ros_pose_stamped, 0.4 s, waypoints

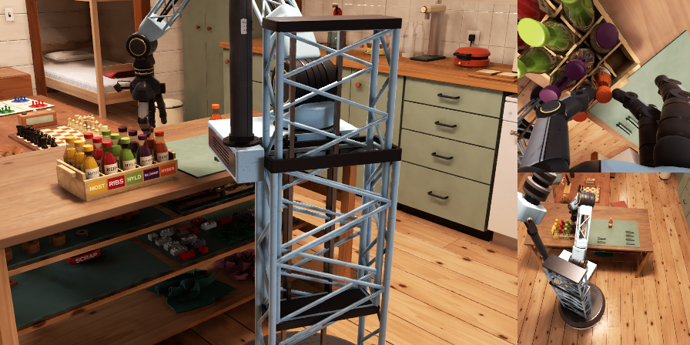R 585 346 963, 7 -3 -100, 93 -36 8, 28, tips 0 -27 176, 30 95 176, 0 24 178, -30 95 176. Base. Camera -1354 562 1464, 90 -28 -33, -30 -96 0
pose: {position: {x: 0.5847, y: 0.3463, z: 0.9628}, orientation: {x: 0.824, y: 0.566, z: 0.022, w: 0.032}}
gripper: {position: 0.0276}
thumb: {thumb_x: 0.0000, thumb_y: -0.0265, thumb_z: 0.1759}
index: {index_x: 0.0303, index_y: 0.0950, index_z: 0.1758}
middle: {middle_x: 0.0000, middle_y: 0.0243, middle_z: 0.1783}
ring: {ring_x: -0.0303, ring_y: 0.0949, ring_z: 0.1764}
base: {forward: 0.0000, left: 0.0000, turn_left: 0.000}

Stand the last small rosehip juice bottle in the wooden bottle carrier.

pose: {position: {x: 0.6130, y: 0.3164, z: 1.0026}, orientation: {x: 0.824, y: 0.566, z: 0.022, w: 0.032}}
gripper: {position: 0.0532}
thumb: {thumb_x: 0.0000, thumb_y: -0.0410, thumb_z: 0.1759}
index: {index_x: 0.0303, index_y: 0.1151, index_z: 0.1648}
middle: {middle_x: 0.0000, middle_y: 0.0376, middle_z: 0.1783}
ring: {ring_x: -0.0303, ring_y: 0.1210, ring_z: 0.1600}
base: {forward: 0.0001, left: 0.0000, turn_left: 0.000}
